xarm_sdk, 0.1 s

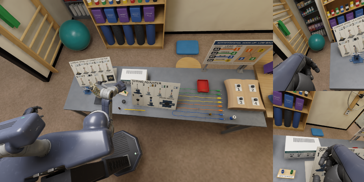R 394 -324 336, 20 12 -97, 53 -85 0, 14, tips 17 25 106, 18 66 107, 6 44 73, -10 40 66, -21 39 59. L 423 332 344, 17 -26 -95, -98 0 -17, 30, tips 15 -16 124, 15 -78 125, 7 -43 74, -10 -40 66, -21 -39 59. Base. Camera -120 -439 1305, 42 0 -91, -30 -94 -14
right.set_servo_cartesian([394.0, -324.2, 336.2, -180.0, -13.3, 31.7])
right.set_gripper_position(125)
right.move_thumb(17.2, 25.5, 106.3)
right.move_index(17.7, 65.5, 107.2)
right.move_middle(6.4, 43.7, 73.3)
right.move_ring(-9.9, 40.1, 66.1)
right.move_little(-21.3, 39.2, 59.4)
left.set_servo_cartesian([422.6, 332.4, 343.6, -169.6, -14.9, -92.7])
left.set_gripper_position(265)
left.move_thumb(15.4, -15.6, 124.2)
left.move_index(15.2, -77.8, 125.2)
left.move_middle(6.6, -43.3, 74.3)
left.move_ring(-9.6, -40.1, 65.7)
left.move_little(-21.2, -38.7, 59.2)
base.move(0.0, 0.0, 0.0)

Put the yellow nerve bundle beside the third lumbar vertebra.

right.set_servo_cartesian([356.9, -361.7, 335.4, -180.2, -14.9, 36.7])
right.set_gripper_position(93)
right.move_thumb(17.1, 27.4, 105.3)
right.move_index(17.8, 64.1, 106.7)
right.move_middle(6.4, 43.7, 73.5)
right.move_ring(-9.9, 40.1, 65.7)
right.move_little(-21.1, 39.3, 59.1)
left.set_servo_cartesian([422.8, 332.4, 343.4, -169.6, -14.8, -92.6])
left.set_gripper_position(268)
left.move_thumb(15.5, -15.5, 124.1)
left.move_middle(6.6, -43.3, 74.4)
left.move_ring(-9.7, -40.0, 65.7)
left.move_little(-21.0, -38.8, 59.1)
base.move(0.0, -0.1, 0.0)
